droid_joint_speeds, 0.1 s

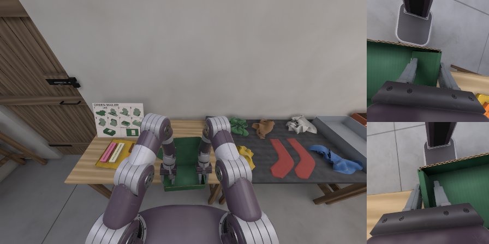R joints -9 67 -4 108 5 36 2, 334 -134 30, -45 -2 -89, -4 100 0, 32. L joints -20 58 -2 116 1 29 21, 323 93 60, -34 12 -93, -1 99 13, 53. Torso joints 765. Base. Camera 24 -1 846, 73 -1 -69, -1 -100 0

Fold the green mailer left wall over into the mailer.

[0.01, 0.00, 0.00, 0.00, 0.00, -0.01, -0.01, 0.66, 0.03, 0.31, -0.02, -0.35, -0.11, 0.34, 0.04, 0.56, 0.002, 0.000, 0.000, 0.00]
